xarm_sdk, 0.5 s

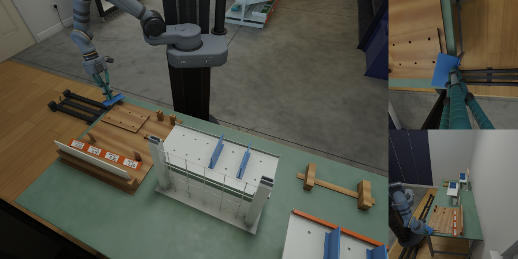R 251 -405 38, 28 18 -94, 18 -98 -13, 7. Base. Camera 1125 27 768, -66 -1 -75, 2 100 -3
arm.set_servo_cartesian([250.9, -404.9, 37.9, -172.1, -17.9, 8.0])
arm.set_gripper_position(48)
base.move(0.0, 0.0, 0.0)

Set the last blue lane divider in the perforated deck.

arm.set_servo_cartesian([267.5, -387.0, 73.7, -174.7, -17.2, 16.1])
arm.set_gripper_position(2)
